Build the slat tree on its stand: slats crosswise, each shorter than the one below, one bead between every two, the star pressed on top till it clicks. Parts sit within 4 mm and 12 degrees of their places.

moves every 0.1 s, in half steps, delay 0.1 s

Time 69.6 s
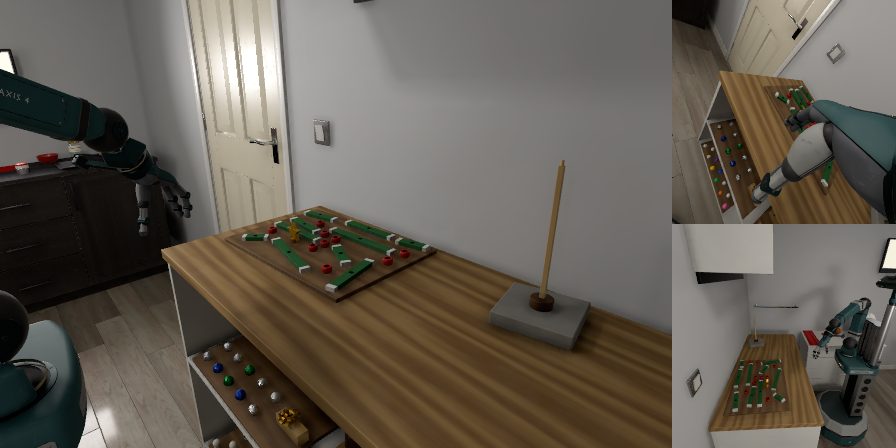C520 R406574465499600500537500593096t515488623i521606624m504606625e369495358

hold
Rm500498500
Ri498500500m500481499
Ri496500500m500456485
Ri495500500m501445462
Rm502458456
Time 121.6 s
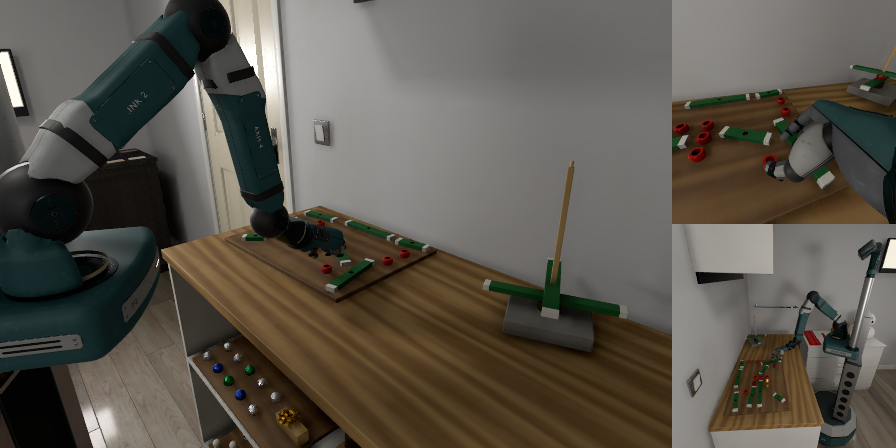C520 R490607486496576564600500507024t515519624i515574625m507543574e447485432

R499536518500496500500
R499540518
R499536510
R500528502
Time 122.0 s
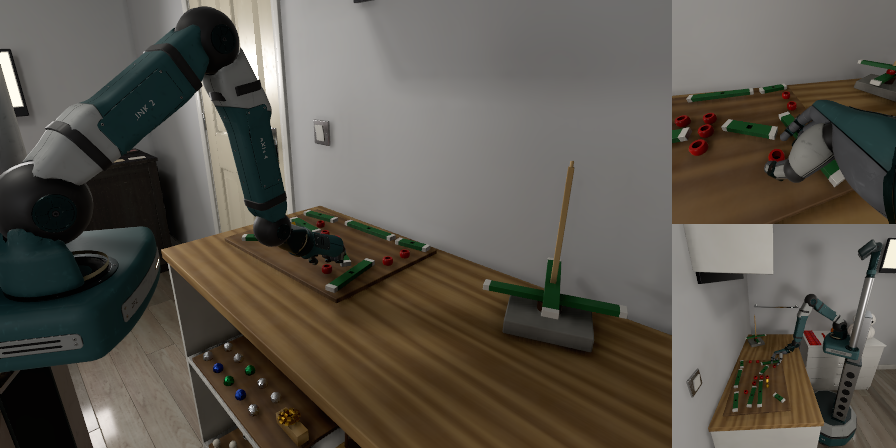C520 R490614490494577564600500509024t515519624i515574625m507543574e450492436

R500518500
Rt500505500i500493500
R500502500t500511500i501487500
R500502498t500511500i501488500
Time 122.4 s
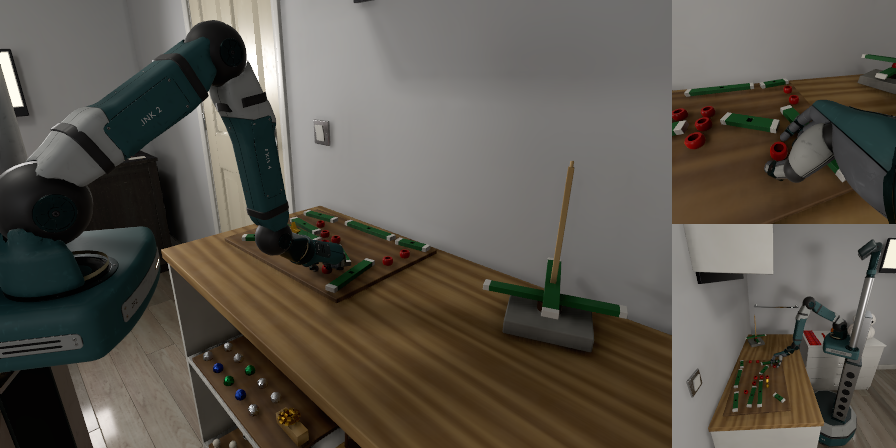C520 R490617491494576564600500509020t515522624i515571626m507543574e451494437

Rt500509501i500494500
Rt500500499i500496499
Rt500506498i501491497m500500498
Rt501512496i503485495m500500497
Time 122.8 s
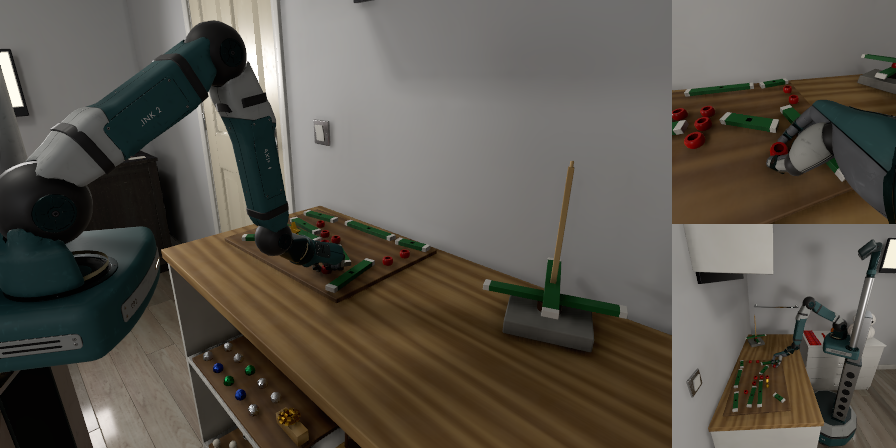C520 R490618490494576564600500509012t515527625i515565626m507543574e451494437

R500498500t501514496i502486495m500500497
R500484500t501517495i502485495m500500497
R504466498t501509497m500500497
R517452489500504500500t500504499m500500497
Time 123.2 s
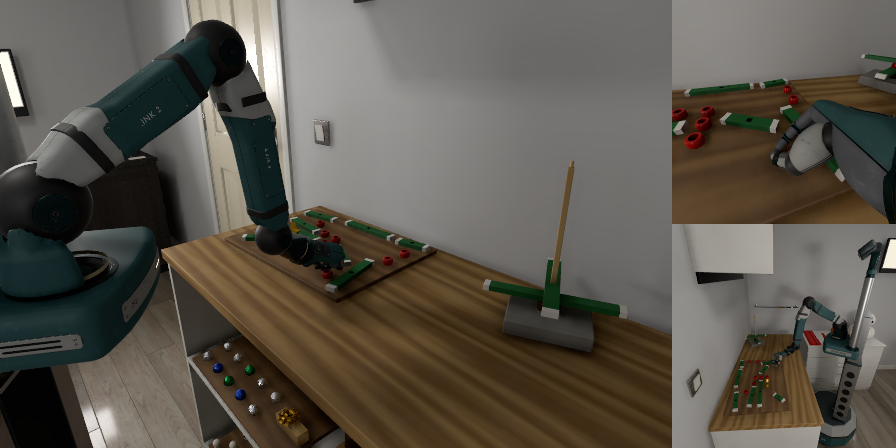C520 R490616490494576564600500509000t516539621i517551621m507543570e450491436

R535444480500508500500t499491503i498509504m499500505
R556434469500512500500t499498502i499504502m499500504
R564434464500514500500t500496502i499507502m500500505
R541460476t500498501i499505501
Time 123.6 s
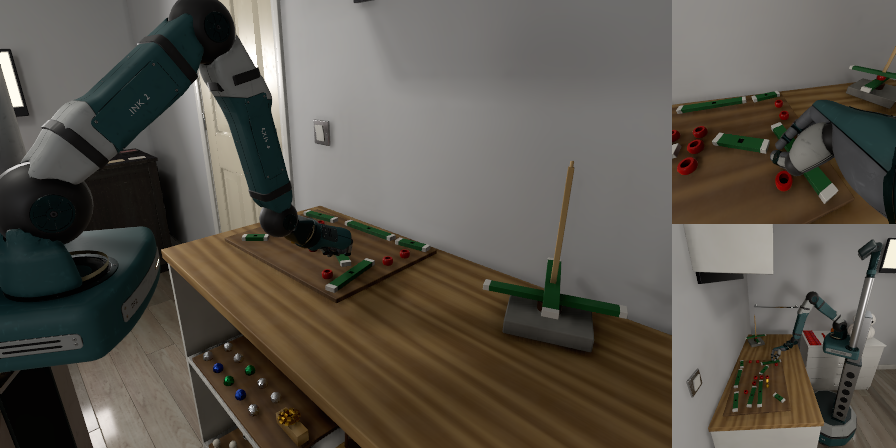C520 R499603486499576565600500502000t515535623i516556624m506543573e448481427

Rm500500501
R502500500t500498501
hold
R502500498500500500500
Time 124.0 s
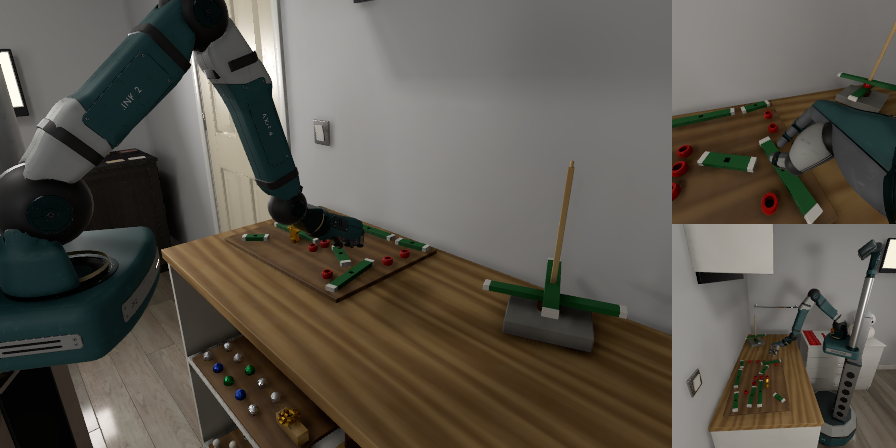C520 R502600484500577564600500500004t515533624i516560625m506543574e448480425

R502500500t500495500i500506500
R515502509t500487500i500513500
R531504518t500488500
R558510529498502500500
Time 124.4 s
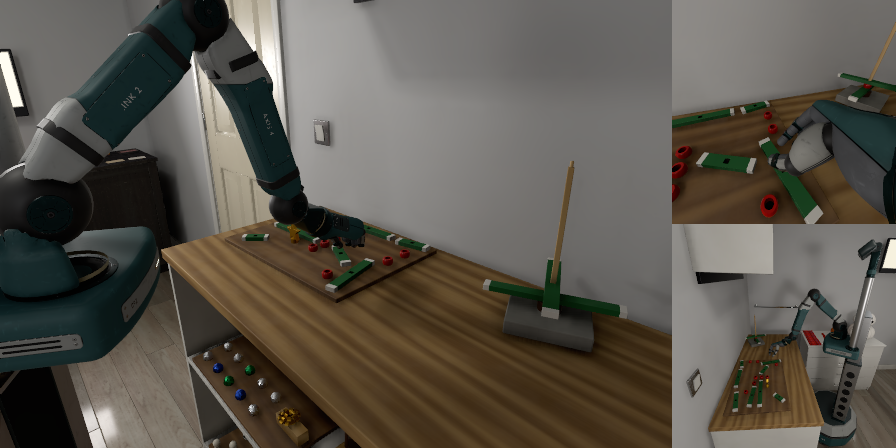C520 R504600485500577564600500500016t515525624i516568625m506543574e449482426

R580514539
R595516547498502500500
R601516548498502500500
R601516548498502500500
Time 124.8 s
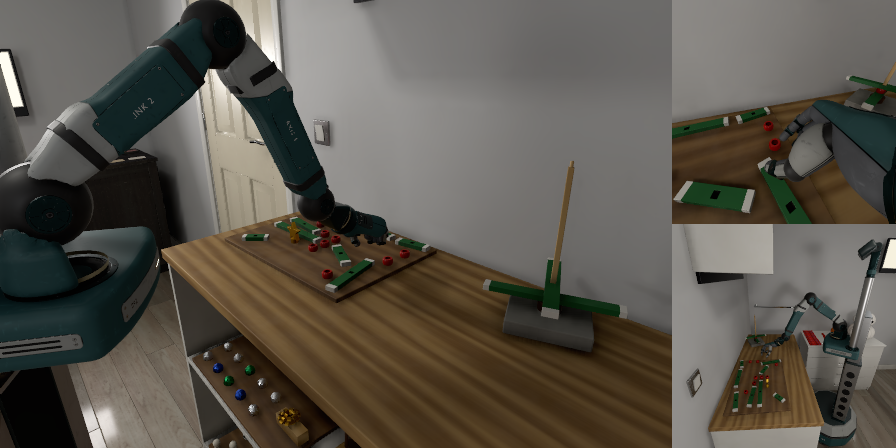C520 R521603494501578563600500498023t515520624i516573625m506543574e456492430

R595516545498502500500
R576512534
R553506521
R529502508
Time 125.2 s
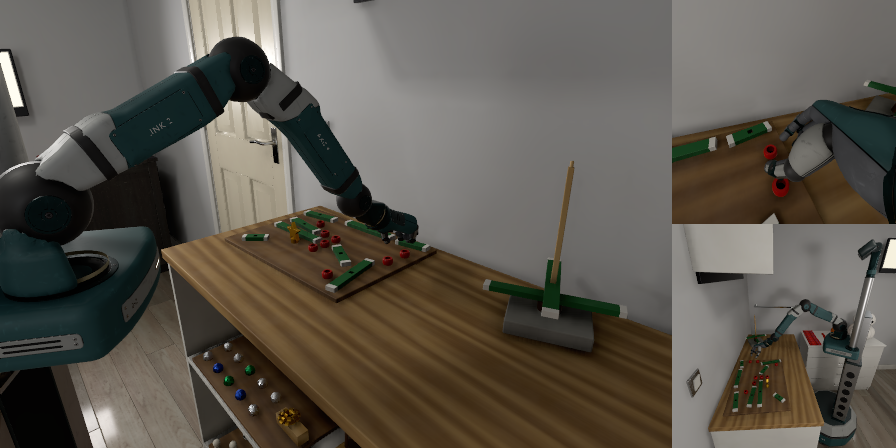C520 R539606504501579562600500497023t515520624i516573625m506543574e462503433

hold
R504500498500500500500
hold
hold
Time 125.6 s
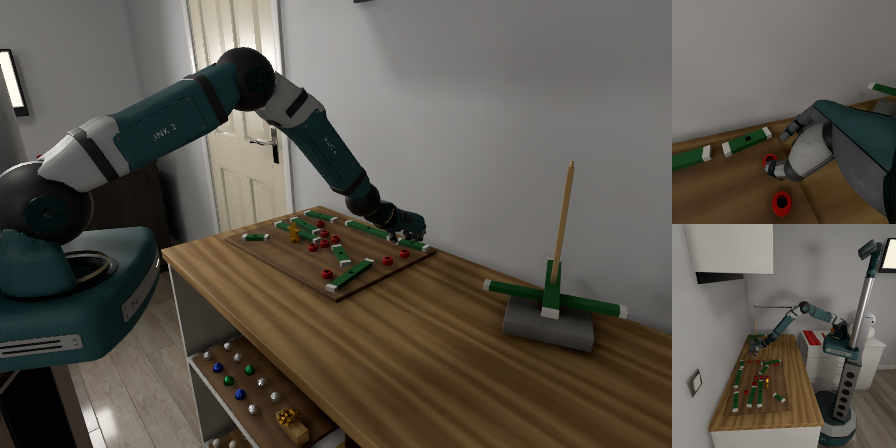C520 R541606504502579561600500497023t515520624i516573625m506543574e462504433

R500512506
R501526514500498500500
R501536518
R501540516500498500500
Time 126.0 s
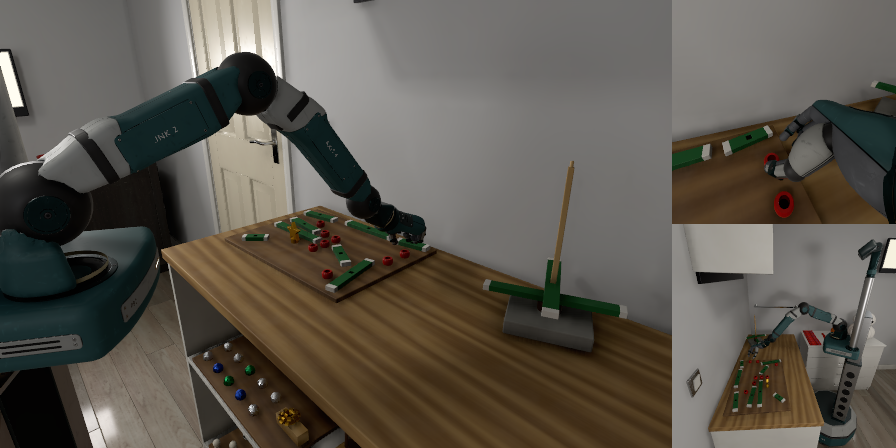C520 R541610506501579561600500498023t515520624i516573625m506543574e463508434

R498536508
R500528502
R500516500
R500508500t500507500i499496500
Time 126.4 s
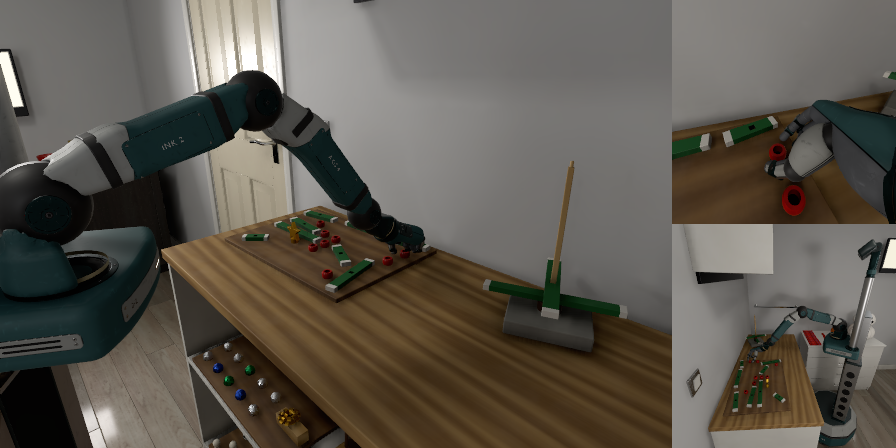C520 R541617508501579561600500498023t515520624i516573625m506543574e465514436

R500502500t500513500i500490500
Ri500490500
R500500500t500504500i500491500
Rt500502499i500498499
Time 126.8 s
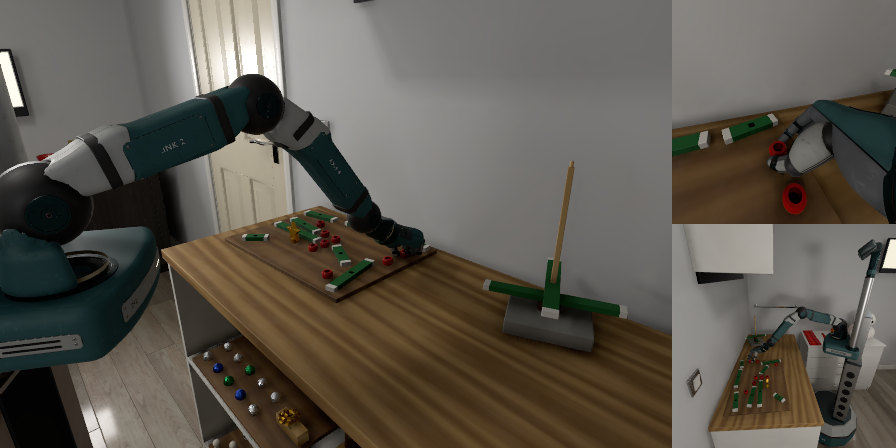C520 R541618508501579561600500498011t515529625i515567626m506543574e465514436

Rt501508498i501493498m500500498
Rt501515495i502488496m500500497
R500498498t501516495i502487496m500500497
R500484498t501516495i502485496m500500497
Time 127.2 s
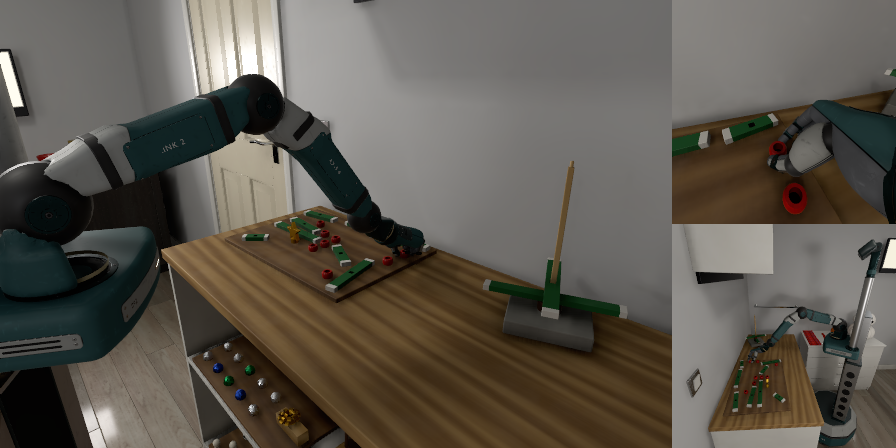C520 R541618508501579561600500498010t515530624i515566625m506543572e465514436

R502466498t501515496m500500497
R509450487500502500500m500500497
R519440475500504500500m500500497
R528428460500508500500
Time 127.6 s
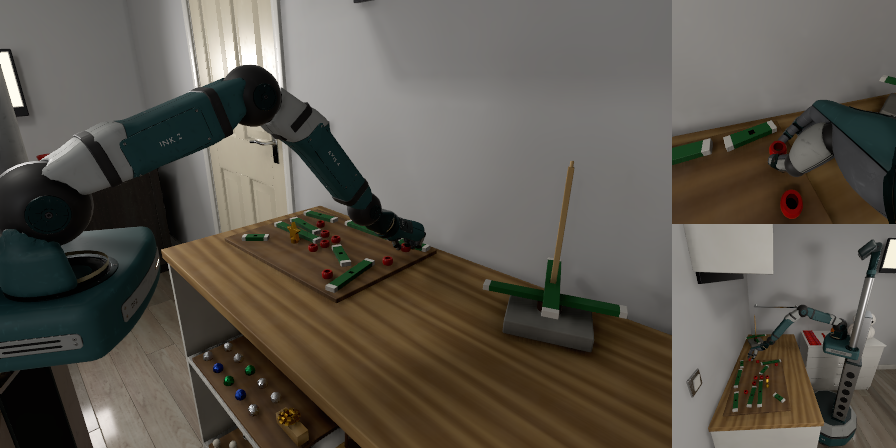C520 R543610506502579561600500497009t515530624i515566625m506543568e463507433

R535418450500510500500m500500497
R541410442500510500500
R546408437500512500500m500500497
R548408435500512500500
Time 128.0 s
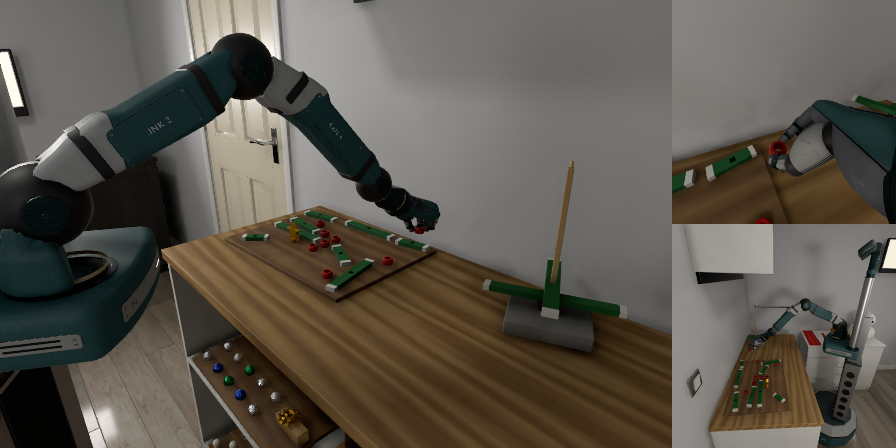C520 R551592495507579561599500490009t515530624i515566625m506543565e462495425

R548410435500512500500
R548412433500512500500m500501499
R550412431500512500500
R552414429500514500500
